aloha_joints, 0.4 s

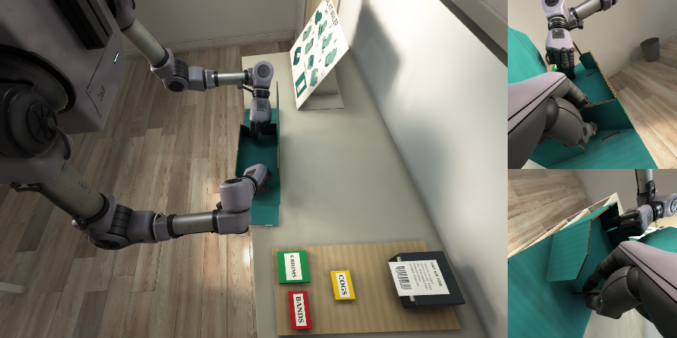R joints -10 3 101 -136 70 73, 391 -84 831, 45 3 -89, -2 100 2, 0, tips 9 39 123, 21 52 125, 5 45 63, -12 43 56, -28 40 51. L joints 7 14 76 -119 98 87, 370 155 828, -18 -18 -97, 5 98 -19, 0, tips 10 -46 121, 21 -53 125, 5 -45 63, -12 -43 56, -28 -40 49. Torso joints 673. Base. Camera 389 -488 1559, -3 55 -83, 100 -6 -8
[0.130, 0.250, 1.335, -2.075, 1.719, 1.526, 0.00, 0.010, -0.046, 0.121, 0.021, -0.053, 0.125, 0.005, -0.045, 0.063, -0.012, -0.043, 0.056, -0.028, -0.040, 0.049, -0.177, 0.056, 1.769, -2.365, 1.223, 1.282, 0.00, 0.009, 0.039, 0.123, 0.021, 0.052, 0.125, 0.005, 0.045, 0.063, -0.012, 0.043, 0.056, -0.028, 0.040, 0.051, 0.673, 0.000, 0.000, 0.000]

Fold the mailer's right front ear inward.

[0.137, 0.244, 1.290, -2.091, 1.724, 1.517, 0.00, 0.017, -0.059, 0.116, 0.019, -0.033, 0.116, 0.005, -0.045, 0.063, -0.012, -0.043, 0.056, -0.027, -0.040, 0.051, -0.166, -0.012, 1.766, -2.399, 1.297, 1.169, 0.15, 0.014, 0.024, 0.124, 0.022, 0.068, 0.125, 0.005, 0.044, 0.069, -0.012, 0.040, 0.063, -0.028, 0.039, 0.055, 0.672, 0.000, 0.000, 0.000]
